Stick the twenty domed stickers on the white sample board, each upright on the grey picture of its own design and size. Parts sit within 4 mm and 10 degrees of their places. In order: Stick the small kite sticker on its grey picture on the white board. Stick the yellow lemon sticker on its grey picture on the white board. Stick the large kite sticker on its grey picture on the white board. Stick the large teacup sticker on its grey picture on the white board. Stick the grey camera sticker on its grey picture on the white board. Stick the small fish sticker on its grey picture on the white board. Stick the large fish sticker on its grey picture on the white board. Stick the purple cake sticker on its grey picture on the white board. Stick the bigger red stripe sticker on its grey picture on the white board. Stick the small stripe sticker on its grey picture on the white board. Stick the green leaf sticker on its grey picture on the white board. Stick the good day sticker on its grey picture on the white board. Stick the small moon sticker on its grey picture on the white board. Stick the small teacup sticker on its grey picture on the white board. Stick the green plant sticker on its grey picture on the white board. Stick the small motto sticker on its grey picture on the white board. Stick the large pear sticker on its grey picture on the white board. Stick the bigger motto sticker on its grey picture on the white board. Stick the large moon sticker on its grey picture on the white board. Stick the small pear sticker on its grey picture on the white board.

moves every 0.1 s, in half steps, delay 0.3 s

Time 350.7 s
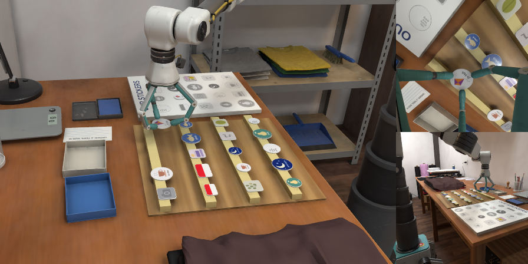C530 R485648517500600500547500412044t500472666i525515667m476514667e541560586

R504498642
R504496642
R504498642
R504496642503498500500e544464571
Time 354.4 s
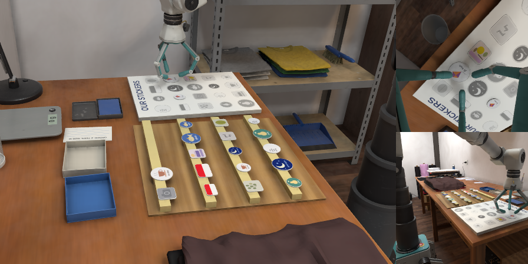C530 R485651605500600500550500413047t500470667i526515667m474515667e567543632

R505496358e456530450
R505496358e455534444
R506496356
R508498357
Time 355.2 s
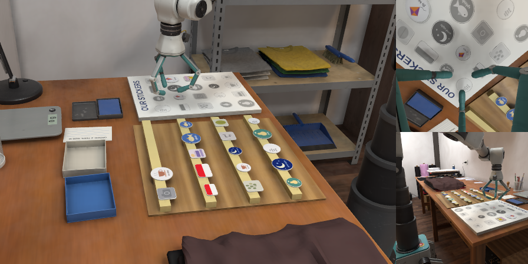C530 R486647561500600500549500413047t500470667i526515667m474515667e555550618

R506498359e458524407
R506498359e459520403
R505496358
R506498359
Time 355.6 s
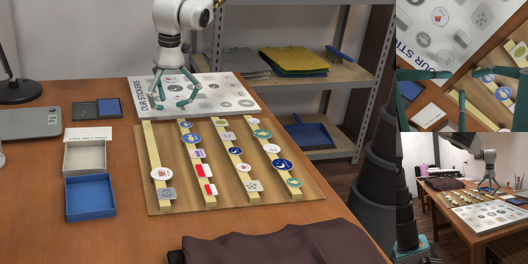C530 R487647537500600500548500412047t500470667i526515667m474515667e547556604

R505496358500502500500
R505496358
R506496359
R506498359
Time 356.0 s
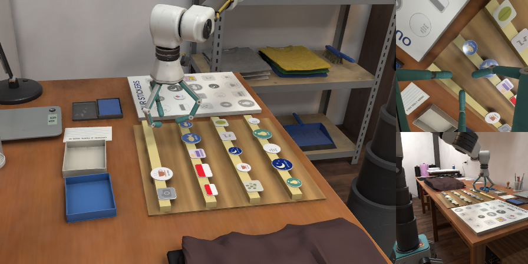C530 R488647513500600500548500412047t500470667i526515667m474515667e541559587

R507500362
R506508375
R505516395499502502500
R504520427e508500423
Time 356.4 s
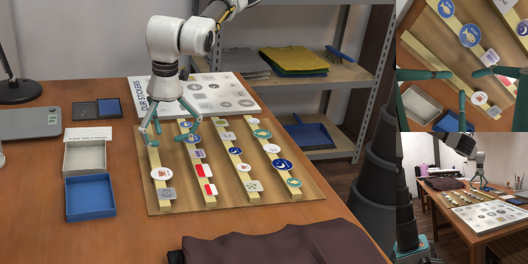C530 R488647489501600500547500412047t500470667i526515667m474515667e537562566

R503522456e507500451
R502516479
R502510491
R503504497
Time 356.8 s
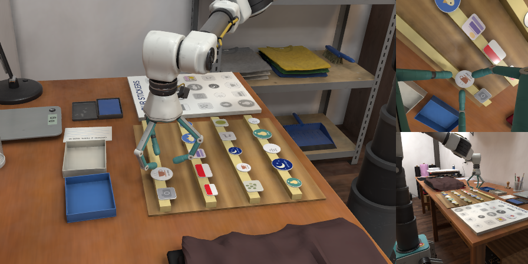C530 R489649470501600500546500411047t500470667i526515667m474515667e538562547

hold
hold
hold
hold
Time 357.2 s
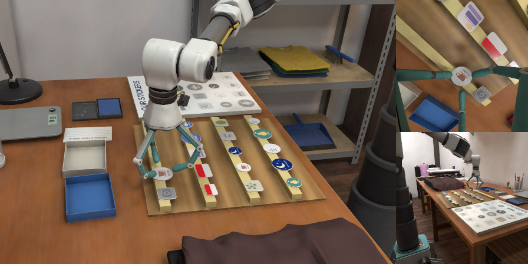C530 R489652467500600500546500411047t500470667i526515667m474515667e539562544

R503506500
R503514500
R503518500
R501516498
hold
R503504500
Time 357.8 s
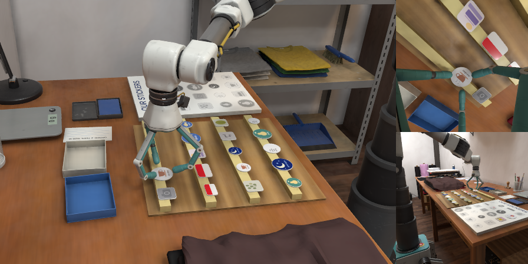C530 R489653467500600500546500411047t500470667i526515667m474515667e539563543

R503500500
hold
hold
Rt500504500i496497500m504498500
Rt500504499i495497498m505497498
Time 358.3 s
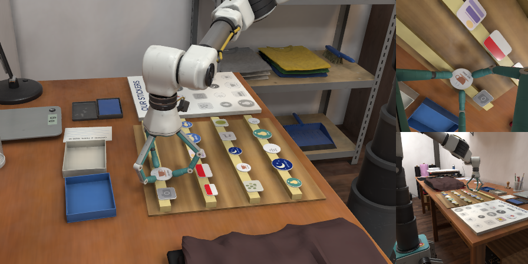C530 R489655467500600500546500411047t500470667i526515667m474515667e540564542

Rt500505499i495496498m505497498
Rt500503499
Ri495497498m504497498
Rt500504498i494496497m505497497
Rt500505498i493496497m506496497
hold
Rt500507497i491495496m508496496
hold
Rt500508497i490494496m509495496
Rt500509496i489493495m510494495
hold
Ri488493494m512493494
hold
R503496500
R503492500
R503484503
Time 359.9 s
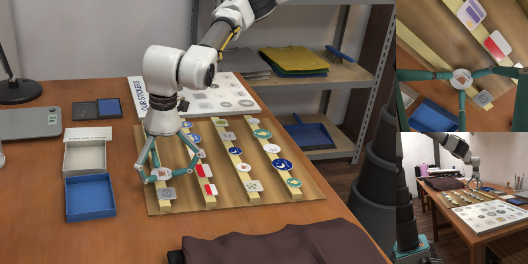C530 R489655467500600500546500411044t500472666i525515667m476514667e540564542

R505476510
R511468525502498501500
R518464541
R526466566
R535474589
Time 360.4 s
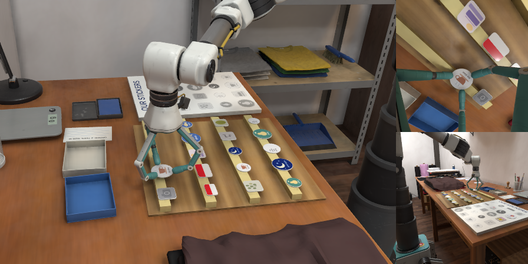C530 R489653468500600500546500411044t500472666i525515667m476514667e539563544

R543484610
R548492624
R551496629e521496640
R551498632
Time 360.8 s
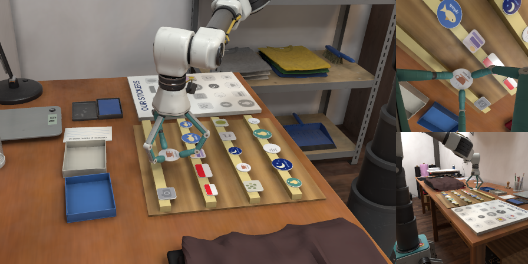C530 R493648480499600500547501412044t500472666i525515667m476514667e538563557

R551498632500498497500
R551498632
R550496631
R551498632
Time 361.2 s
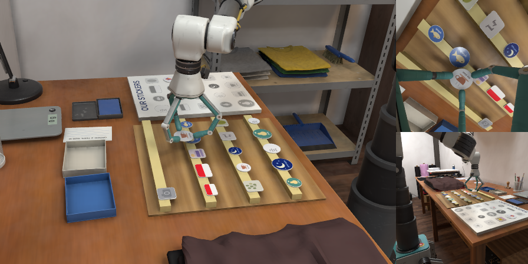C530 R500648499499600500547501412044t500472666i525515667m476514667e541563581

R550498631
R551498632
R551496632
R551496632500498500500
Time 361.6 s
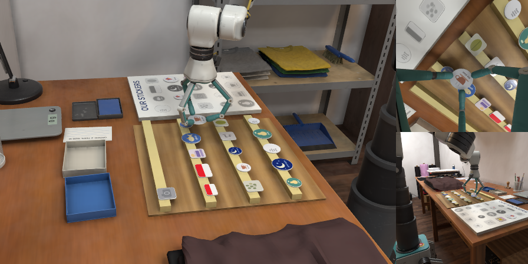C530 R510648525500600500548500412044t500472666i525515667m476514667e549560603

R552498630
R550498631
R550498631
R550498631
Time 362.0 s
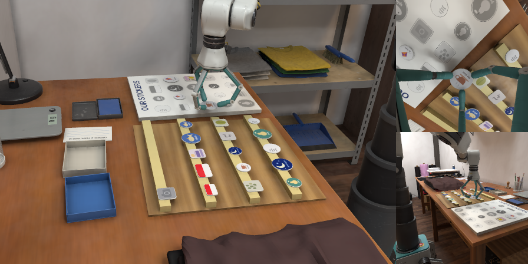C530 R518648548500600499548500412044t500472666i525515667m476514667e561553623

R551498632501500498500
R551498632
R552500630
R549504628
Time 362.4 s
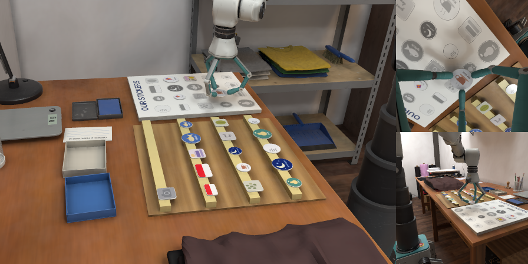C530 R526648570500600499549500413044t500472666i525515667m476514667e574542638

R545516614502498501500
R537528596
R526536566
R516534540
